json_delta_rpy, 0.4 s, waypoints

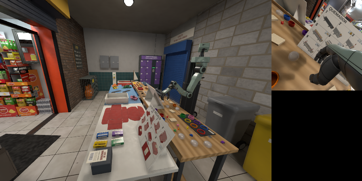R 346 -476 76, 1 0 -100, 46 -89 0, 56, tips 20 18 148, 31 94 150, 8 94 150, -13 48 80. Base. Camera 1653 -645 565, -94 -20 -28, -21 98 2

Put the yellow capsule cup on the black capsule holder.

{"arm": {"position": {"x": -131.7, "y": -66.6, "z": -0.3}, "rotation": {"roll": -0.4, "pitch": 0.4, "yaw": -24.4}, "thumb": {"thumb_x": 0.1, "thumb_y": -0.1, "thumb_z": 0.0}, "index": {"index_x": -0.8, "index_y": -0.1, "index_z": -0.8}, "middle": {"middle_x": -0.1, "middle_y": -0.7, "middle_z": 0.7}, "ring": {"ring_x": 0.0, "ring_y": -0.5, "ring_z": -0.7}}}
